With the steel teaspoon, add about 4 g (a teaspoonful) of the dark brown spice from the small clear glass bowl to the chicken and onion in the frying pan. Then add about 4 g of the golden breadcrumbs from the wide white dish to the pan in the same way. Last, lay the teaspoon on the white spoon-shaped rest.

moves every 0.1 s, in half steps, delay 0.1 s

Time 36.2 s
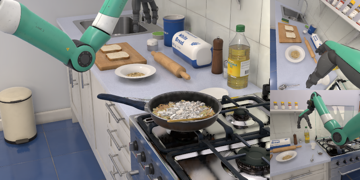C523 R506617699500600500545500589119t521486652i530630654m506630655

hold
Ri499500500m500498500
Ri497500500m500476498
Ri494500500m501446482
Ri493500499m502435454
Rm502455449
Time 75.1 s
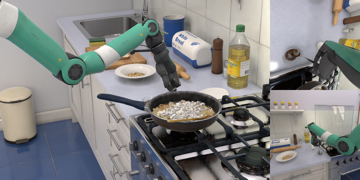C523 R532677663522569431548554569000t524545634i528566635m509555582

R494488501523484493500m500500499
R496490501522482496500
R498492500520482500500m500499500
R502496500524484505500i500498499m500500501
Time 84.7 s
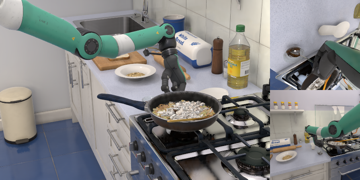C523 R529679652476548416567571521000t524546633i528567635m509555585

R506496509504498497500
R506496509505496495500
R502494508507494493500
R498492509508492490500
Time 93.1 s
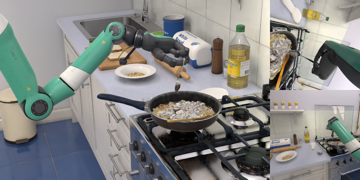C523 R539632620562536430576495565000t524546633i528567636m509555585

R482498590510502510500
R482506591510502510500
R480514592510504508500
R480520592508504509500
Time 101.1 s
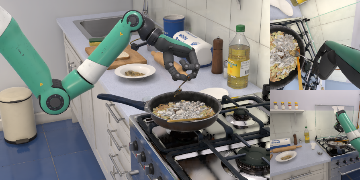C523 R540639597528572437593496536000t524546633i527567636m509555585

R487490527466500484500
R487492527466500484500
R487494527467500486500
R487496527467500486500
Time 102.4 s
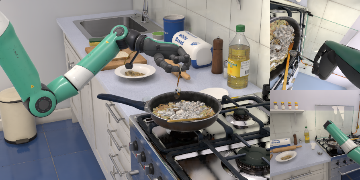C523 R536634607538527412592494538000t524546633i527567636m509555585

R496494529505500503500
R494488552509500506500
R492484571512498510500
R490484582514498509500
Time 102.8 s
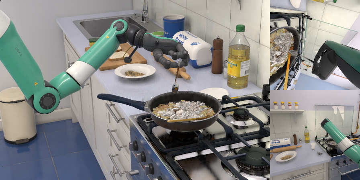C523 R535632615538533413592496538000t524546633i527567636m509555585

R489488584514500509500
R483496587514500509500
R479504588514498507500
R475512585513498503500
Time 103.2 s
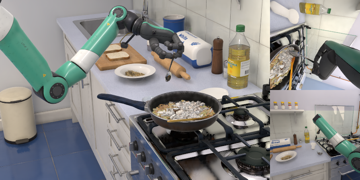C523 R531631635536544418592498539000t524546633i527567636m509555585

R471518586513498503500
R471520586511498504500
R473522585511498504500
R470522584511498504500
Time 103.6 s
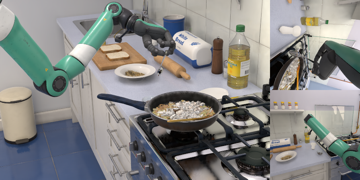C523 R525636654536552422592497540000t524546633i527567636m509555585

R470520584511498504500
R471522586513498503500
R471522588513496503500
R471522586511496504500
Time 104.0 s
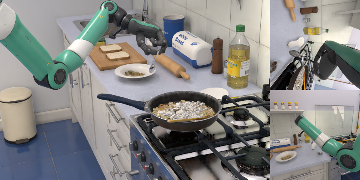C523 R518642676536560428591495541000t524546633i527567636m509555585

R471522586511498504500
R471524586513498505500t502504498i500497498
R471522586513496503500
R471522586511496504500
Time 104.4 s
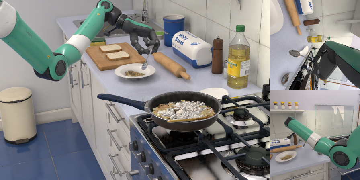C523 R511647696535567434590494542000t524546633i528567635m509555585

R471526586511498504500
R475532579513498503500
R477542568513496503500
R483554546511498504500
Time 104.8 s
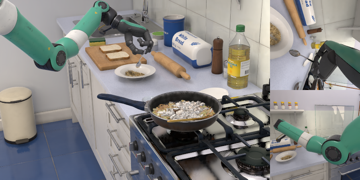C523 R506654712534572440590493543000t524546633i528567635m509555585

R491564526509498502500
R498562511507498503500
R499556504507500503500
R496548509511500504500
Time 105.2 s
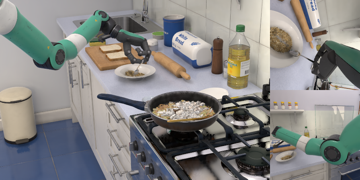C523 R504667718533576444590493543000t524546633i528567635m509555585

R491544514518498507500
R490540520525498511500
R489534527529500514500
R485526538531500514500i500498499
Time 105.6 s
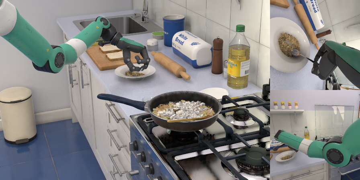C523 R502677722528585456590492542000t525546633i528567635m509555585

R483518546531500512500
R487512537531500512500m500500498
R492510522533500514500
R499510504534500517500
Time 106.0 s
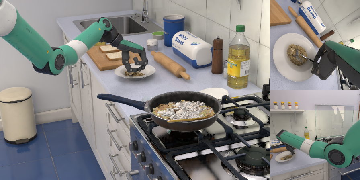C523 R499682732519596478591491540000t525546633i528567635m509555584

R503510495533500520500
R506504491531500520500
R508498488528502519500
R512484487526502517500m500500501
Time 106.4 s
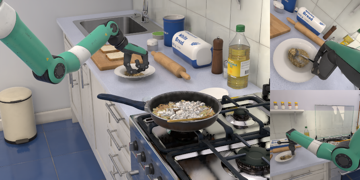C523 R499683732503600504593496538000t525546633i528567635m509555583

R514470489519500514500
R514468489515500511500
R511474492510500510500m500500501
R505486497
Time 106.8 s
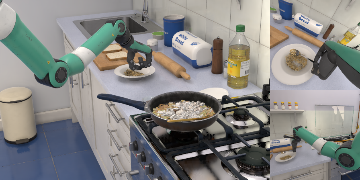C523 R501678730495599516593499537000t525546633i528567635m509555584

hold
R500500500500500500500
hold
hold
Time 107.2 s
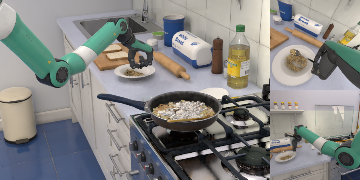C523 R501677730493598517593500537000t525546633i528567635m509555584

hold
hold
hold
R503496483
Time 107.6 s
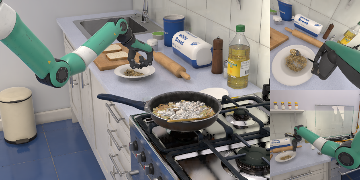C523 R501677730493598517593500537000t525546633i528567635m509555584

R509492463
R518486437500502500500
R524480417
R523478405500502500500
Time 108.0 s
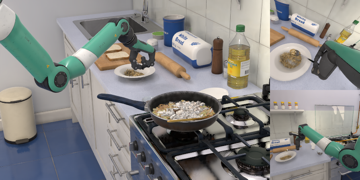C523 R504674720494598517593500536000t525546633i528567635m509555584

R525476405
R525476405498502502500t500504498m500500501
R525476403498504502500
R525476403
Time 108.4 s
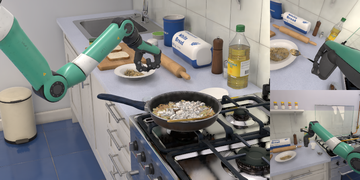C523 R509669698494598518594500535000t525546633i528567635m509555585

R525476403498502500500
R527478403496502501500
R527480403496502499500
R527482401496504499500
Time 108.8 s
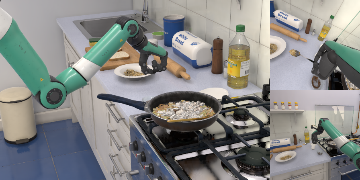C523 R516663674495598517594499533000t524546633i528567635m509555585

R524482399494504499500
R526484399492504500500
R526486399489504498500
R526488399489504498500
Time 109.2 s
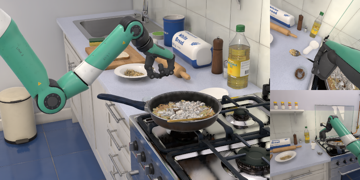C523 R521660653496599513595500530000t524546633i528567635m509555585

R524488399489504498500
R524488399489504498500
R526488399489504496500
R526486399489504496500
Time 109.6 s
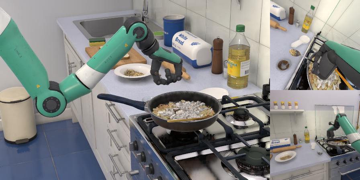C523 R526658630498600506596500527000t524546633i528567635m509555585

R524488399487504498500
R525488401487504498500
R525486403485504497500
R520478418476504495500
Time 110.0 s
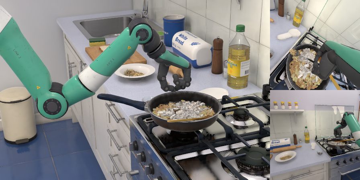C523 R532655604501600495597500524000t524546633i528567635m509555585

R515472436468502492500
R512468457463502491500
R508468472463500489500
R507472484461500490500
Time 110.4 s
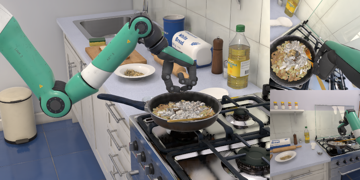C523 R535648592507595470597500523000t524546633i528567635m509555585

R504474489462500492500
R503474495463500491500
R502476500463500491500
R500480508462500492500
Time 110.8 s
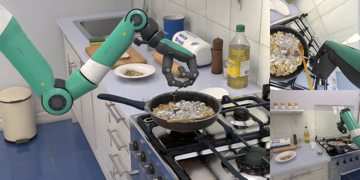C523 R536643589512585448597500523000t524546633i528567635m509555585

R497482515462500492500
R496484521463500491500
R495486526463500491500
R494488530463500491500
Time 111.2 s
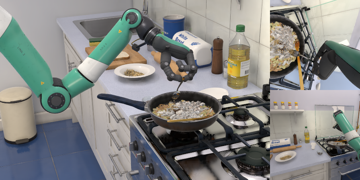C523 R536638592517565426597500523000t524546633i528567635m509555585

R494490530463500491500
R494494530463500491500
R492498530463500491500
R493500524470498494500
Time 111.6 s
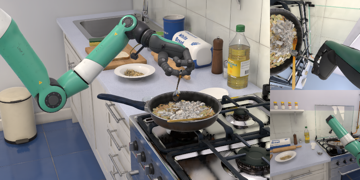C523 R534635598520538410598500522000t524546633i528567635m509555585

R495500517479498496500
R498500509489500496500
hold
R500500500500500500500
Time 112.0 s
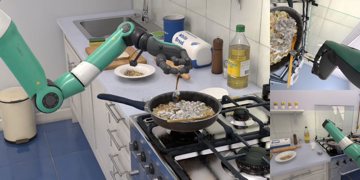C523 R534634601522528406597500523000t524546633i528567635m509555585

hold
hold
R500498512502498502500
R498494531506494501500
